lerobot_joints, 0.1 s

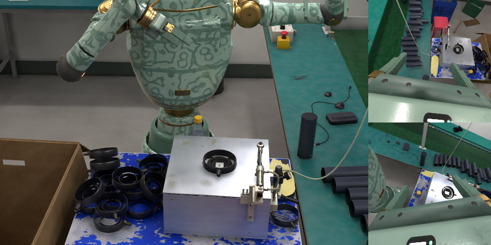R joints 83 29 -34 125 -114 102 -55, 396 -22 478, 8 79 -61, 89 22 40, 110. L joints 21 84 51 119 -124 126 -32, 390 434 548, 72 -15 -68, -27 -96 -7, 110. Torso joints 250. Camera 2119 -174 1222, -85 8 -52, 9 100 0
{"right_j1.pos": 83.3, "right_j2.pos": 29.3, "right_j3.pos": -34.3, "right_j4.pos": 125.1, "right_j5.pos": -114.4, "right_j6.pos": 101.9, "right_j7.pos": -55.3, "right_grip.pos": 100, "left_j1.pos": 21.4, "left_j2.pos": 83.6, "left_j3.pos": 51.1, "left_j4.pos": 118.5, "left_j5.pos": -124.1, "left_j6.pos": 125.9, "left_j7.pos": -31.8, "left_grip.pos": 100, "t1.pos": 250.4}

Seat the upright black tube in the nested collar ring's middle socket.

{"right_j1.pos": 83.2, "right_j2.pos": 29.3, "right_j3.pos": -34.3, "right_j4.pos": 125.1, "right_j5.pos": -114.4, "right_j6.pos": 101.9, "right_j7.pos": -55.4, "right_grip.pos": 100, "left_j1.pos": 21.3, "left_j2.pos": 83.5, "left_j3.pos": 51.0, "left_j4.pos": 118.5, "left_j5.pos": -124.0, "left_j6.pos": 125.8, "left_j7.pos": -31.8, "left_grip.pos": 100, "t1.pos": 250.4}
